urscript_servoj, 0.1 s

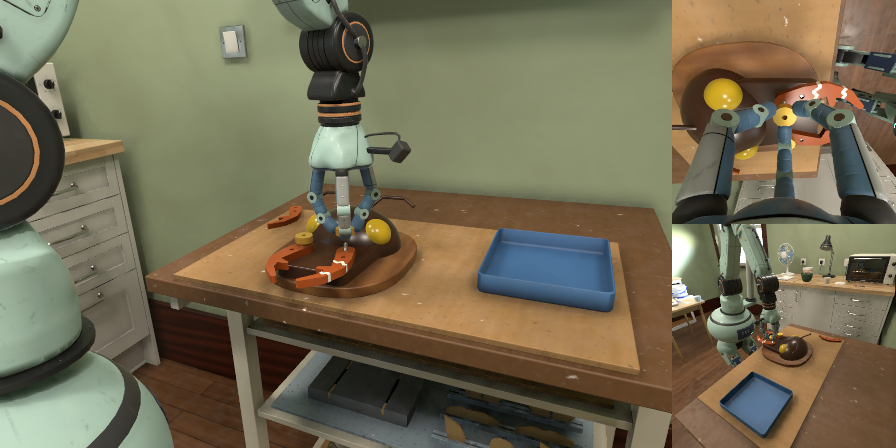R joints 13 15 121 3 35 -166, 374 -93 99, 0 0 -100, -87 50 0, 22, tips 0 -18 146, 17 9 147, -16 10 146. Torso joints 241. Base. Camera -186 -430 331, 80 50 -33, 52 -85 -5
servoj([0.2326, 0.2589, 2.1057, 0.0591, 0.6195, -2.8984])
rq_move(216)
set_thumb([0.000, -0.018, 0.146])
set_index([0.017, 0.009, 0.147])
set_middle([-0.016, 0.010, 0.146])
set_torso([0.241])
set_base([0.000, 0.000, 0.0000])

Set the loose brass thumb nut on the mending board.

servoj([0.2650, 0.2263, 2.0984, 0.0650, 0.6619, -2.7155])
rq_move(243)
set_thumb([0.000, -0.007, 0.141])
set_index([0.003, 0.000, 0.139])
set_middle([-0.003, 0.004, 0.139])
